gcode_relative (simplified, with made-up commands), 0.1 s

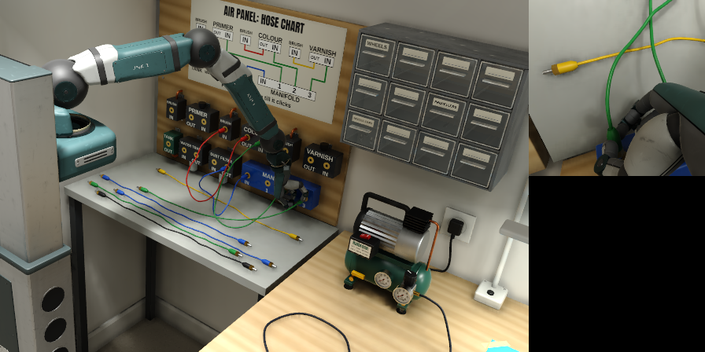R 638 -362 79, 54 -66 -51, -12 54 -83, 1, tips 22 35 106, 18 58 108, 7 45 63. Camera -745 -1069 897, 77 48 -43, 57 -82 10

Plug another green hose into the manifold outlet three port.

G91 G1 X1.8 Y0.1 Z0.1 A0.3 B0.4 C0.3 S0.0
